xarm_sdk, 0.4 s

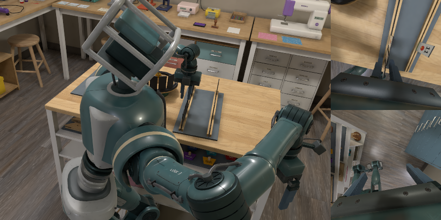R 343 -337 253, 0 0 -100, 0 -100 0, 110. L 361 311 136, 1 0 -100, 86 -51 1, 19. Base. Camera -116 -772 835, 28 78 -55, 95 -29 7
right.set_servo_cartesian([342.8, -337.0, 253.4, 180.0, 0.0, 0.0])
right.set_gripper_position(850)
left.set_servo_cartesian([361.2, 311.3, 135.6, 179.7, -0.4, 59.3])
left.set_gripper_position(147)
base.move(0.0, 0.0, 0.0)

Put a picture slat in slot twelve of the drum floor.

right.set_servo_cartesian([342.6, -336.9, 253.6, 180.0, 0.0, 0.0])
left.set_servo_cartesian([361.3, 297.9, 125.2, 179.5, -0.1, 60.3])
base.move(-0.2, 0.1, 0.0)
